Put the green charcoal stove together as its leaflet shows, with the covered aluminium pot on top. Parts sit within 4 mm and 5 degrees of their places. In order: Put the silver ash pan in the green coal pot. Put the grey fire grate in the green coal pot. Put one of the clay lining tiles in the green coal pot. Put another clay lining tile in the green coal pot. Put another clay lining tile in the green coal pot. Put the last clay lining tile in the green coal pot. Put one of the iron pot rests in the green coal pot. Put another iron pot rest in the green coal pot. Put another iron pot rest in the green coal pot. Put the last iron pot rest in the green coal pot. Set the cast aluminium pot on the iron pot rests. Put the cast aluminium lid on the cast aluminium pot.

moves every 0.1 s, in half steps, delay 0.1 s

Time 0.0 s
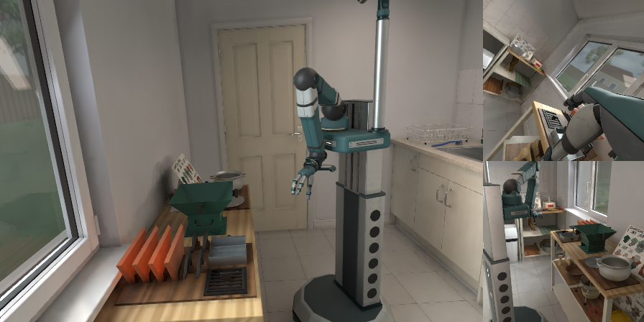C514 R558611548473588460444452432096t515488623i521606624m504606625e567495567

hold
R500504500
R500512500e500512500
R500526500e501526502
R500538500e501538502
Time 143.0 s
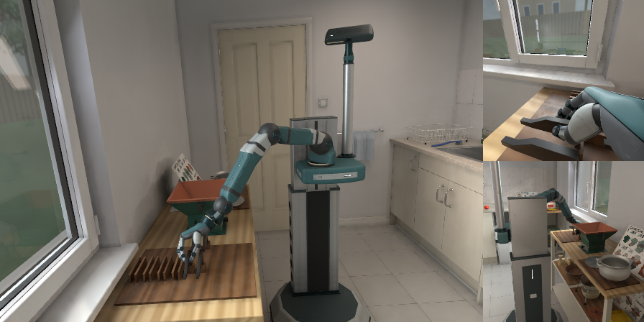C514 R444645493492575435400493504004t516536624i524555626m504556625e528548567

hold
hold
R500480500
R500460500
R499442498
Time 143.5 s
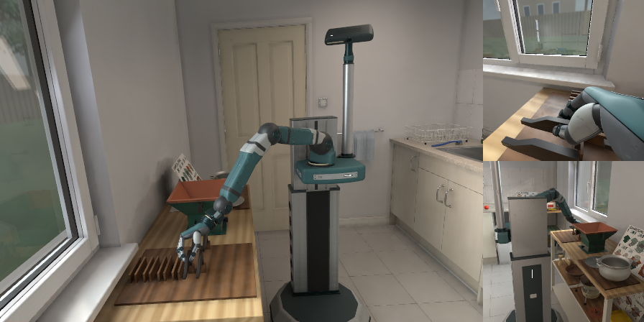C514 R444642493492575435400493504004t515537624i521555626m504556625e528545567

R502436499
R507422501
R512410508
R525406517
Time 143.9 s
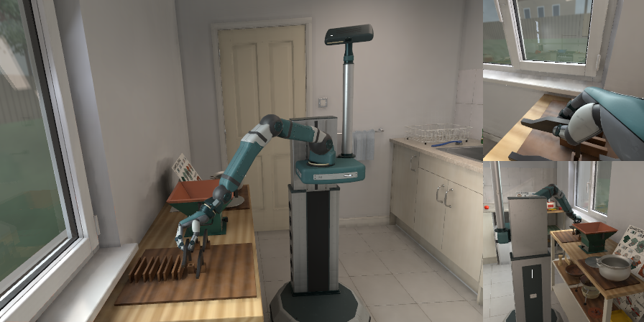C514 R444631493492575435400493504004t515537624i520555626m504556625e530538569

R536414525
R534432526
R524452520
R513476509499500498500
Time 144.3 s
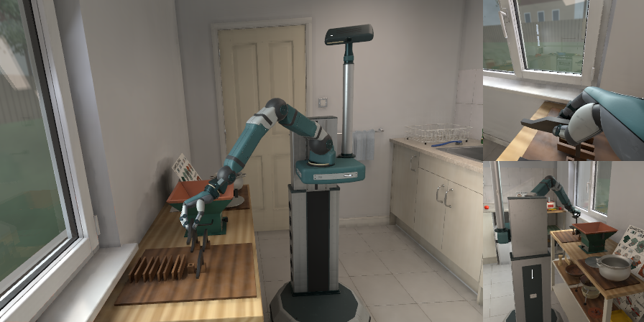C514 R450612499491575435400493505004t515537624i520555626m504556625e538520575

hold
R501498497
hold
hold
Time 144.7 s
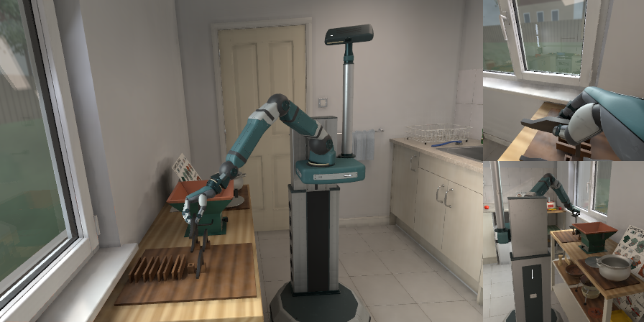C514 R451611499492575435400493505004t515537624i520555626m504556625e539519575

hold
B502500500
B508500502
B517500504
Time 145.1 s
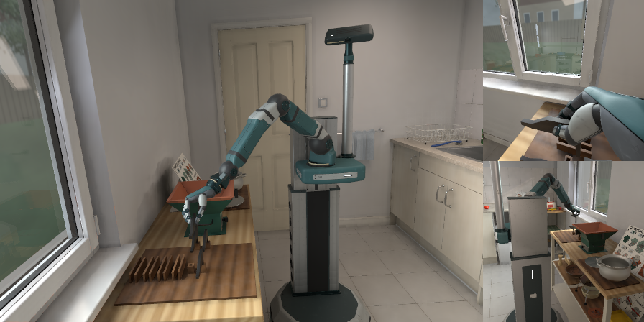C514 R451611499492575435400493505004t515537624i520555626m504556625e539519575

B526500507
B535500510
R502498499500500500500 B543501512
B551501513
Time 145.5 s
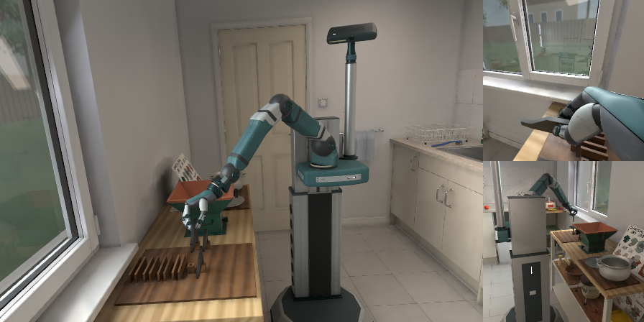C514 R454611484493575434400493503004t515537624i520555626m504556625e540519564

B557501514
B563501514
B567501516
B571501517
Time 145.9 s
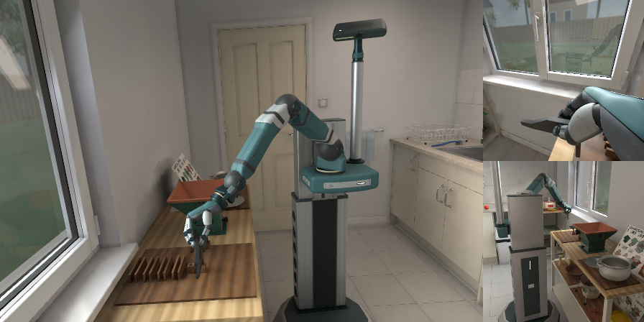C514 R462610454496575434400493499004t515537624i520555626m504556625e544519539

B572501518
B573501518
B572501518
B571501518
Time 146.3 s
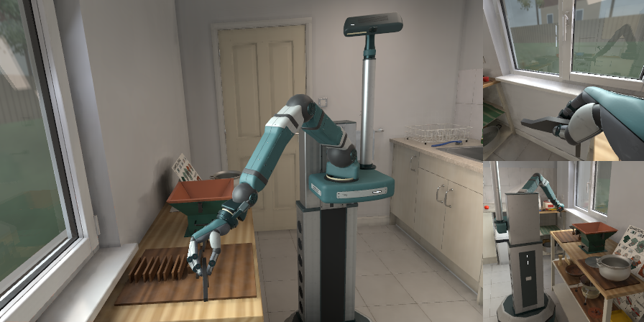C514 R472611417499575434400493493004t515537624i520555626m504556625e549519507

B568501518
B565501517
B560501515
B554501513
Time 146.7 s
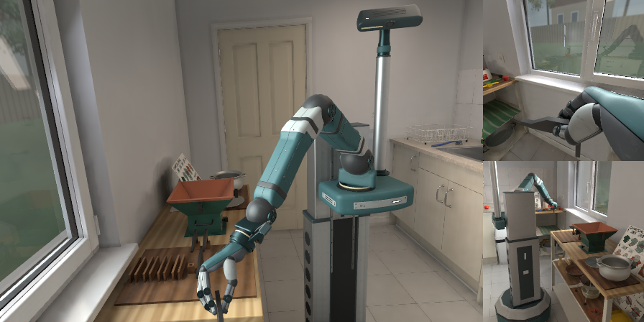C514 R484611383503575434401493488004t515537624i520555626m504556625e557519476

B546501511
B538501509
B530500506
B521500504
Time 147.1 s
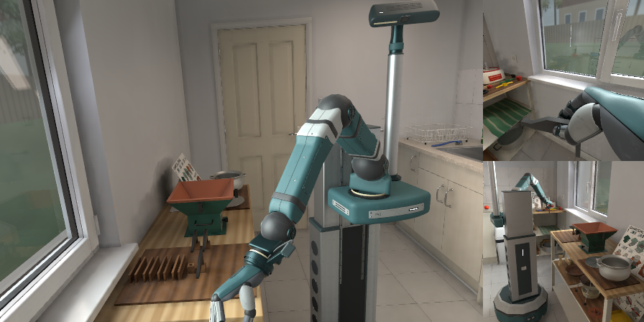C514 R493611361505575434401493485004t515537624i520555626m504556625e563519455

Rt506531485 B512500503
B505500500
B502500492
B504500481
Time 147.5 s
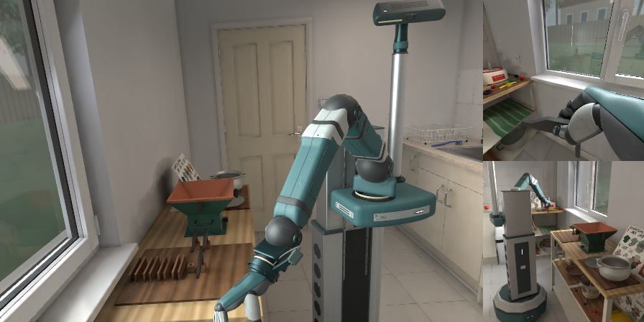C514 R494611356505575434401493485004t515537624i520555626m504556625e564519448

B507500470
R498500501 B510500460
B513500450
B515500442
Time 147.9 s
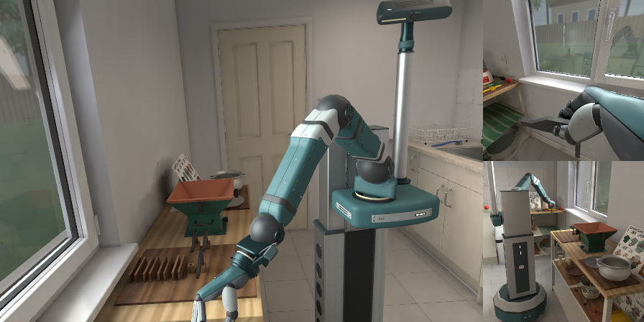C514 R480611365499575434400493494004t515537624i520555626m504556625e560519449

R500498500 B517499434
B519499427
R499498503 B520499422
B521499419
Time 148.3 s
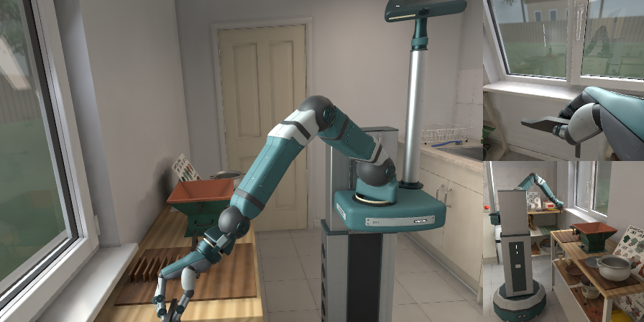C514 R455611385486575436401493513004t515537624i520555626m504556625e550519452

B522499415
B522498415
B522498414
R499498503 B522498417
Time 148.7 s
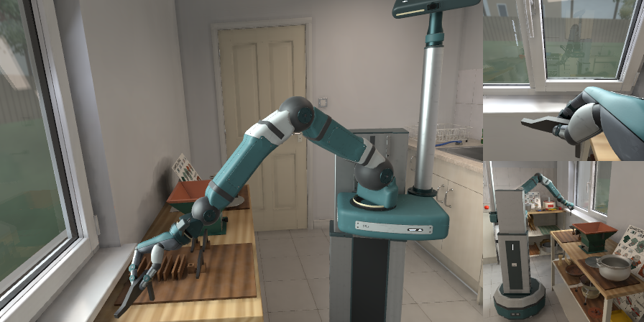C514 R429611416471575441407493537004t515537624i520555626m504556625e538519459

B521499421
B519499424
R502498499 B517499431
B516499437
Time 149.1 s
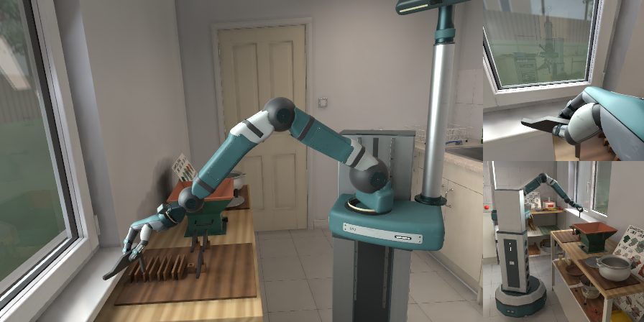C514 R412611450459575449418493556004t515537624i520555626m504556625e528519467

B515499447
R501498497 B512499456
B509500466
B506500477
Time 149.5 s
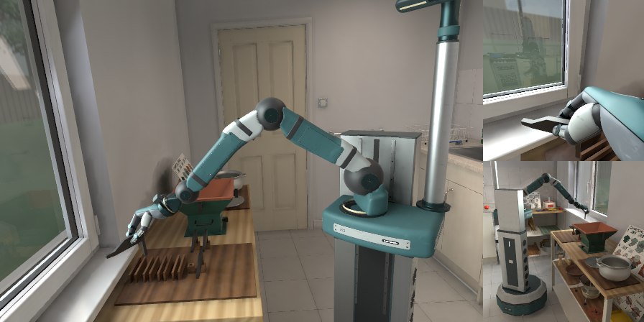C514 R405611475451575456428493569004t515537624i520555626m504556625e521519476

R502496499 B503500488
R501498497
hold
hold
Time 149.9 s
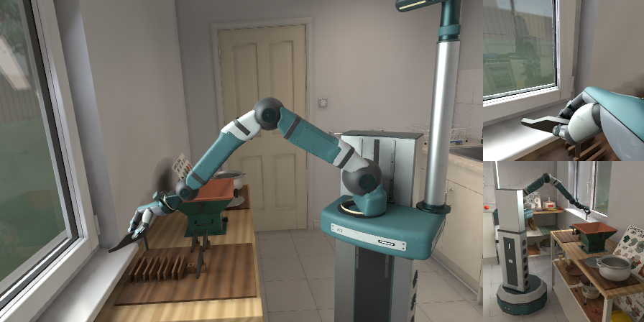C514 R405611478450575457429493570004t515537624i520555626m504556625e521519477

R500498500
hold
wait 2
R517488518499504503500
R535476539500508504500
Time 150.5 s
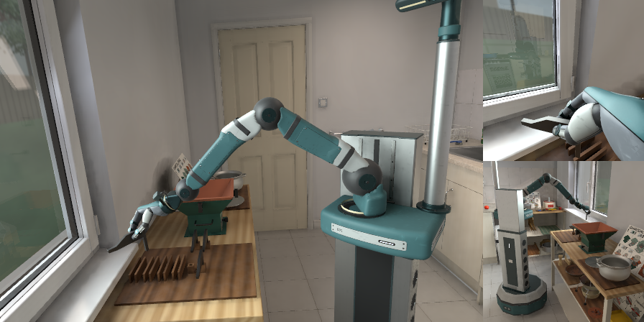C514 R405611478450575457429493570004t515537624i520555626m504556625e521519477

R557460562499512507500
R570454576500514509500
R576450584501516511500
R578450587501518511500
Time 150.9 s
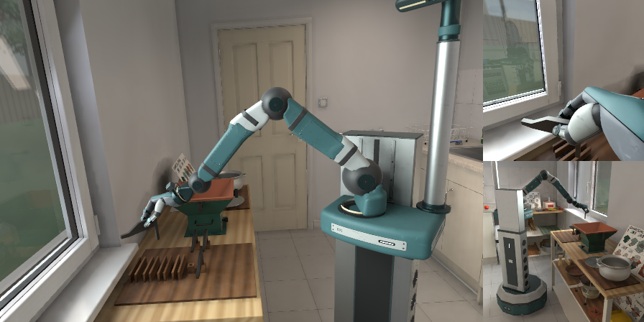C514 R417603492442572461436490576004t515537624i520555626m504556625e531508481

R579454589501518511500
R580460593503520512500
R578466598503522512500
R577470599503522512500
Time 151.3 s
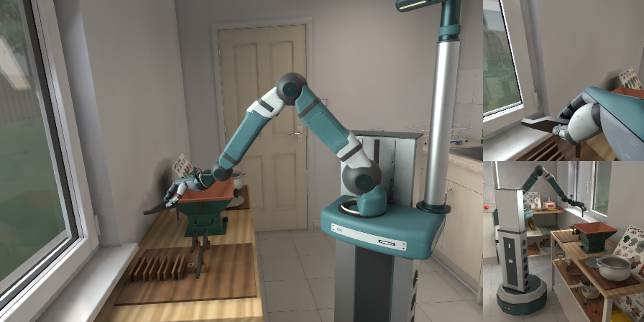C514 R430594508433568470447484583004t515537624i520555626m504556625e540501485

R574478603504524514500
R573484605504524514500
R572492608506524513500
R571498610506524513500
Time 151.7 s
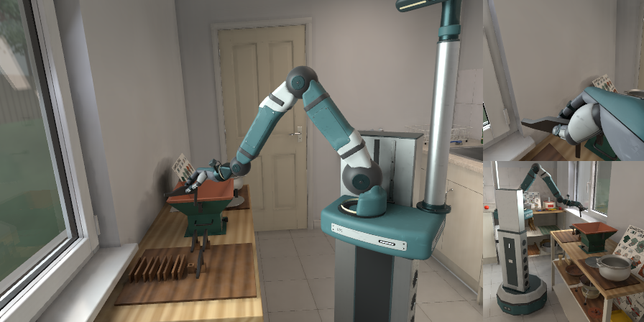C514 R445589530423561483463478590004t515537624i520555626m504556625e548497490

R570502613506526513500
R569502611507526515500
R569502611509526514500
R570502613509526514500
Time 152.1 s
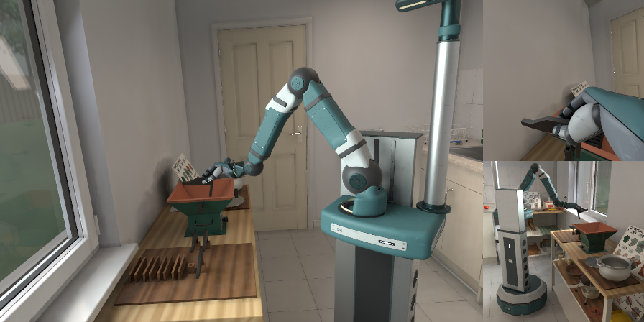C514 R459589552416554500481471594004t515537624i520555626m504556625e551499497

R569502611509524514500
R569504611510524511500
R569502611510524511500
R567502608510522511500
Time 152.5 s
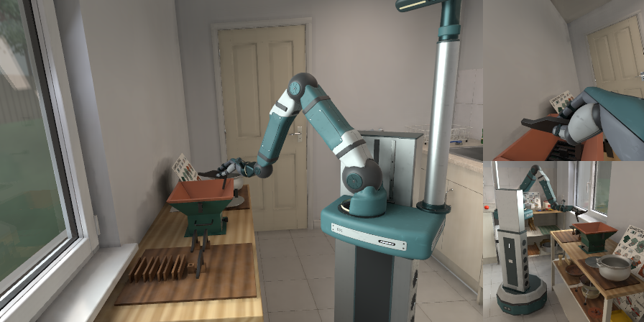C514 R473589578413545520502464593004t515537624i520555626m504556625e552504510

R559506594510520511500
R547516573508514507500
R529528544504508505500
R513536518503504501500
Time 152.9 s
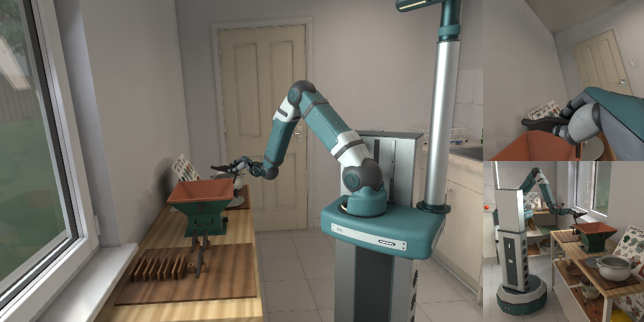C514 R483590594413538531515460590004t515537624i520555626m504556625e553508517

R506526504
R503510501
hold
hold
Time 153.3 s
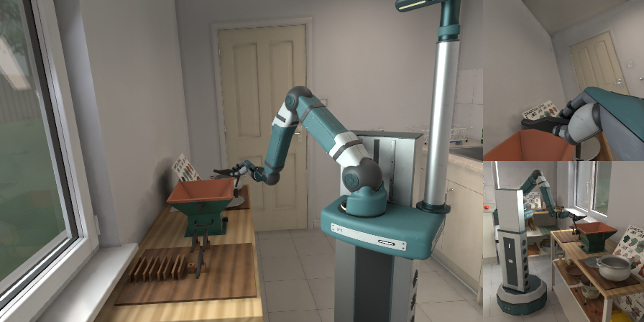C514 R485595597413537533517459590004t515537624i520555626m504556625e551512521

hold
R496506502503500501500
R493512503
R493516503503500501500
R498512501
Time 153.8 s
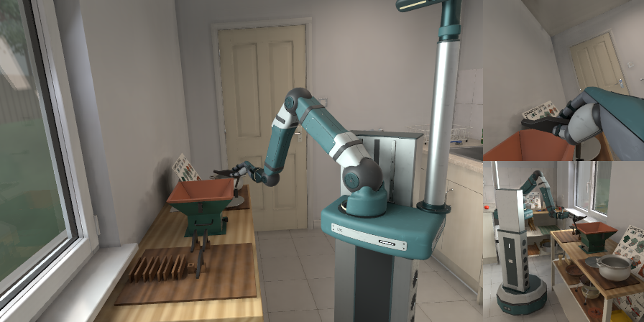C514 R484597597413537534517458589004t515537624i520555626m504556625e551514522

hold
R503500497
R506500493
R508500490
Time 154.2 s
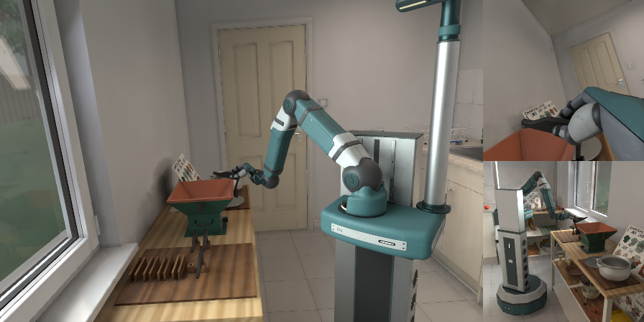C514 R484598597413536534517457589004t515537624i520555626m504556625e550515523

R505500496496500495500
R497498503490500493500
R493496508484500490500
R492498510483500488500
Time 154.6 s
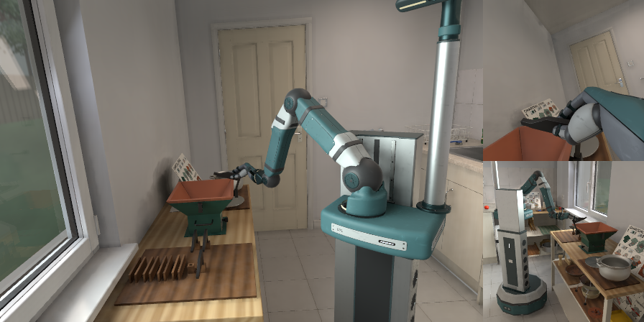C514 R484599597414539533516460590004t515537624i520555626m504556625e551514522

R493496510483500488500
R494496511483500488500
R492498512483500488500
R491500513483500488500
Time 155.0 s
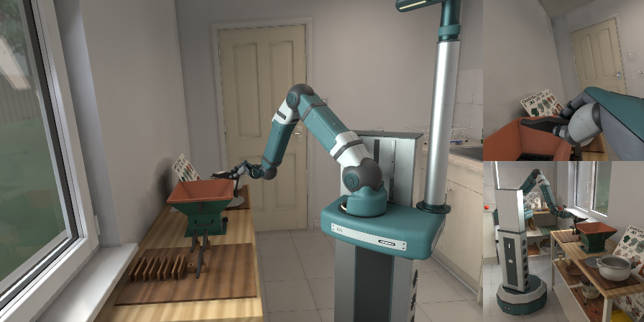C514 R483599599418550527513470594004t515537624i520555626m504556625e553510519

R492502512486500489500
R494502511489500490500
R499500507493500494500
hold
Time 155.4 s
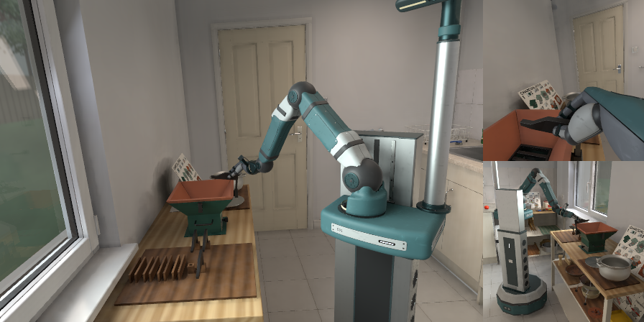C514 R481600601422559521510478597004t515537624i521555626m504556625e553509518

hold
hold
hold
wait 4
R497504503493500494500
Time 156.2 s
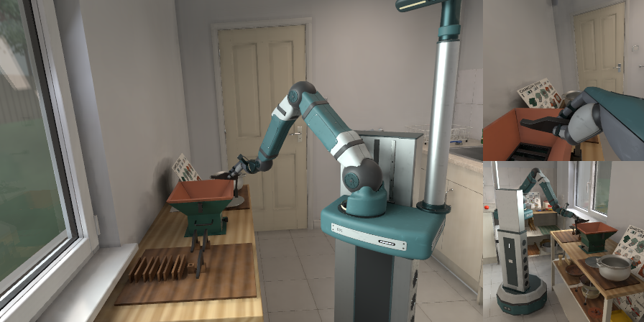C514 R481600601423560521510479597004t515537624i521555626m504556625e554508518

R492508510487500491500
R488514512483500488500
R490516511483500488500
R494520507490500492500
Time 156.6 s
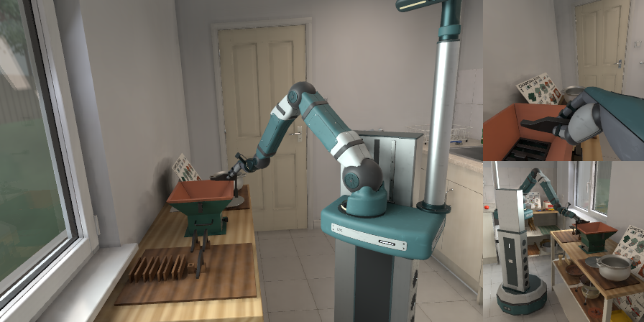C514 R479602603426566516509486599004t515537624i521555626m504556625e553509518

R500524504
R501528502
R502526499
R502516499
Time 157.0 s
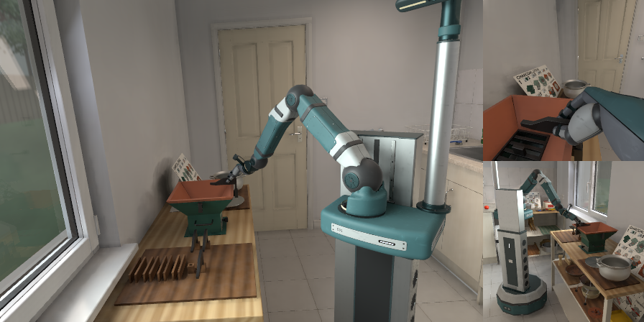C514 R478607604429569513508491599004t515537624i521555626m504556625e552512520

hold
hold
R502502499
hold
hold
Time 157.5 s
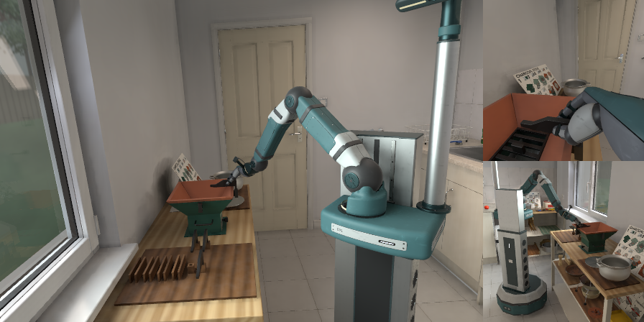C514 R478609604429569513508490599004t515537624i521555626m504556625e551513521

R500498500
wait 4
Rt506530486i499477489
hold
hold
R500500500t504522491i499484493m500493496
Rt501507498i500495498m500498499
Rt500499500i501501500m500501500
Rt500497500i501503500m500503500
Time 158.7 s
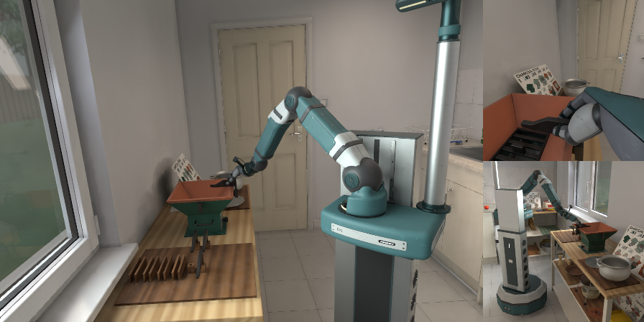C514 R478609604429569513508490599005t515536624i519556626m504557625e551513521

Rt500495500i500506500m500505500
Rt500492500i500510499m500509500
Rt500494500i501507499m500506500
Rt500497500i501503500m500503500
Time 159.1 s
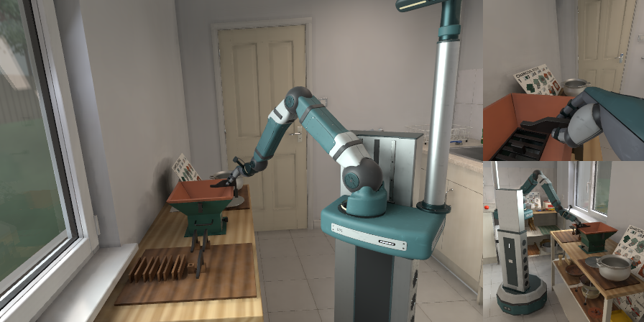C514 R478609604429569513508491599016t515531624i520562626m504562625e551513521

R500494500
R502470499
R503444497
R500420491496502500500
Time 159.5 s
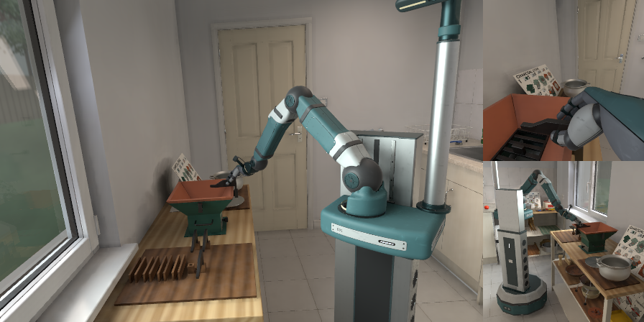C514 R478607604429569513509491599022t515528624i521565626m504565625e552511520

R493416481487502501500t500501500
R484444455470506503500
R476480429455510503500
R470498415447514500500
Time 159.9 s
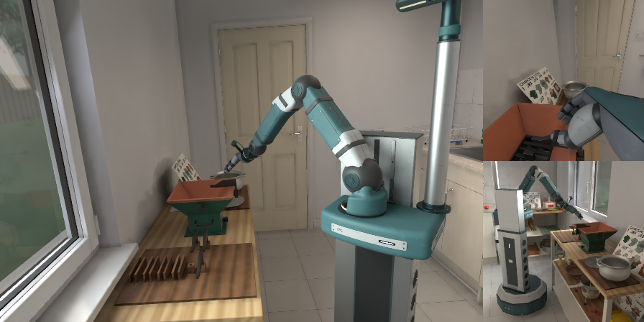C514 R476592597428569505512505599021t515529624i521565626m504565625e556502510

R467500414448516498500
R468500411449518495500
R466498408450520492500
R465498406450522488500
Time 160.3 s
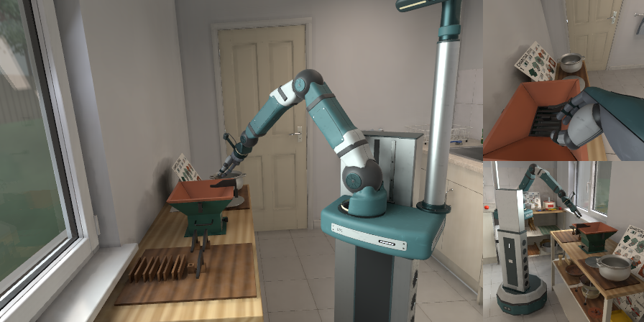C514 R470592578428569488524540588021t515529624i521565626m504565625e555499503

R463498405452522482500
R462498403455524479500
R460500399458524475500
R461500397462526471500
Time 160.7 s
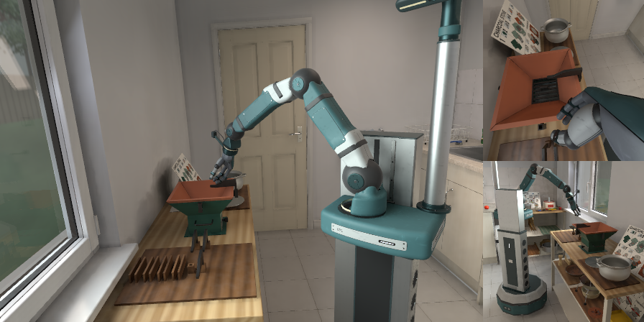C514 R465591561433571478541560568021t515529624i521565626m504565625e552499500

R460500395465528468500
R461504397470528463500
R463516396475528461500
R469532395481526458500
